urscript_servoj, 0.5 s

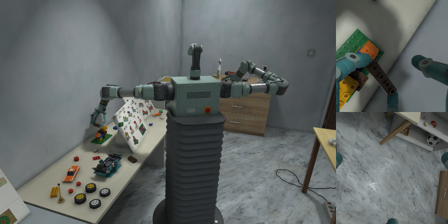R joints 89 101 -62 134 -99 86 -128, 347 -381 393, 51 30 -81, 70 -69 19, 142, tips 0 -82 147, 71 41 147, -71 41 147. L joints 77 64 -98 65 -151 120 98, 386 656 141, -43 41 -81, -57 58 59, 66, tips 0 40 147, 37 -20 147, -37 -20 147. Torso joints 428. Base. Camera -1353 449 901, 91 -19 -37, -20 -98 2
servoj([1.5483, 1.7697, -1.0897, 2.3398, -1.7353, 1.4972, -2.2262]) # right
rq_move(0) # right
set_thumb([0.000, -0.082, 0.147]) # right
set_index([0.071, 0.041, 0.147]) # right
set_middle([-0.071, 0.041, 0.147]) # right
servoj([1.3503, 1.1176, -1.7175, 1.1262, -2.6371, 2.0861, 1.7020]) # left
rq_move(136) # left
set_thumb([0.000, 0.040, 0.147]) # left
set_index([0.037, -0.020, 0.147]) # left
set_middle([-0.037, -0.020, 0.147]) # left
set_torso([0.428])
set_base([0.000, 0.000, 0.0000])

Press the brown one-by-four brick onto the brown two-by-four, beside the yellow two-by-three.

servoj([1.5404, 1.7695, -1.0822, 2.3381, -1.7335, 1.4966, -2.2268]) # right
servoj([1.3599, 1.1084, -1.7340, 1.1238, -2.6270, 2.0788, 1.7124]) # left
rq_move(163) # left
set_index([0.016, -0.017, 0.142]) # left
set_middle([-0.016, -0.017, 0.142]) # left
set_base([0.000, 0.000, -0.0002])
